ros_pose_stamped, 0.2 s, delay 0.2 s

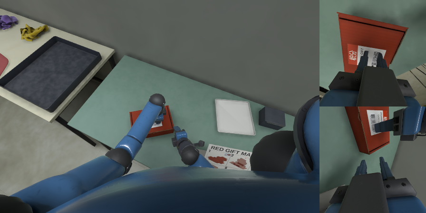R 349 -163 149, 71 -1 -71, 71 0 71, 40. L 466 -81 101, 3 -1 -100, -100 1 -3, 28. Base. Head -12 61. Camera 93 -14 947, 47 -10 -87, -21 -98 0
right_pose: {position: {x: 0.3485, y: -0.1628, z: 0.1490}, orientation: {x: 0.655, y: 0.652, z: 0.268, w: 0.273}}
right_gripper: {position: 0.0403}
left_pose: {position: {x: 0.4663, y: -0.0809, z: 0.1009}, orientation: {x: -0.704, y: 0.711, z: -0.011, w: 0.008}}
left_gripper: {position: 0.0282}
base: {forward: 0.0000, left: 0.0000, turn_left: 0.000}
head: {pan: -0.210, tilt: 1.066}

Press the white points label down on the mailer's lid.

right_pose: {position: {x: 0.3492, y: -0.1629, z: 0.1485}, orientation: {x: 0.655, y: 0.652, z: 0.267, w: 0.273}}
left_pose: {position: {x: 0.4558, y: -0.0799, z: 0.0822}, orientation: {x: -0.703, y: 0.711, z: -0.011, w: 0.007}}
base: {forward: -0.0002, left: 0.0000, turn_left: 0.000}
